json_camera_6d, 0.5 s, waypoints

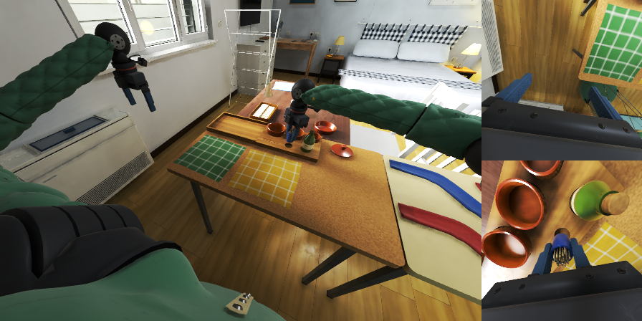R 240 -118 764, -1 72 69, 36 64 -67, 35. L -397 -224 646, 0 72 69, 88 33 -35, 110. Base. Camera 526, 0 -72 -69
{"right": {"position": [0.240, -0.118, 0.764], "rotation": [0.931, -0.246, 0.268, 0.364, 0.645, -0.672], "gripper": 0.035}, "left": {"position": [-0.397, -0.224, 0.646], "rotation": [0.481, -0.606, 0.633, 0.877, 0.333, -0.347], "gripper": 0.110}, "base": [0.000, 0.000, 0.000]}

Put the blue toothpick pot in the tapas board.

{"right": {"position": [0.240, -0.112, 0.768], "rotation": [0.931, -0.247, 0.268, 0.365, 0.645, -0.672], "gripper": 0.001}, "left": {"position": [-0.398, -0.224, 0.646], "rotation": [0.481, -0.607, 0.633, 0.877, 0.334, -0.346], "gripper": 0.110}, "base": [0.000, 0.000, 0.000]}
